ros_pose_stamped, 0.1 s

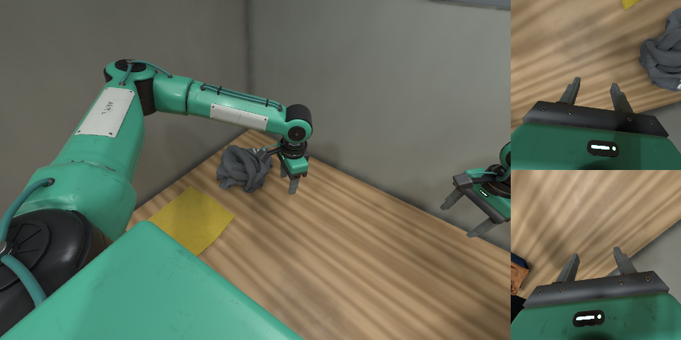R 642 -197 1052, 0 0 -100, 67 74 0, 67. L 546 216 1011, 0 0 -100, 64 77 -1, 59. Base. Head 34 46. Camera 124 45 1524, 57 39 -72, 56 -83 0
right_pose: {position: {x: 0.6417, y: -0.1973, z: 1.0521}, orientation: {x: 0.361, y: 0.932, z: -0.001, w: 0.002}}
right_gripper: {position: 0.0669}
left_pose: {position: {x: 0.5458, y: 0.2161, z: 1.0111}, orientation: {x: -0.339, y: -0.941, z: 0.003, w: 0.001}}
left_gripper: {position: 0.0589}
base: {forward: 0.0000, left: 0.0000, turn_left: 0.000}
head: {pan: 0.599, tilt: 0.798}

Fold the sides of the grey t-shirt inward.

right_pose: {position: {x: 0.6414, y: -0.1969, z: 1.0520}, orientation: {x: 0.361, y: 0.932, z: -0.001, w: 0.003}}
left_pose: {position: {x: 0.5414, y: 0.2613, z: 1.0012}, orientation: {x: -0.327, y: -0.945, z: 0.000, w: -0.001}}
left_gripper: {position: 0.0559}
head: {pan: 0.598, tilt: 0.798}
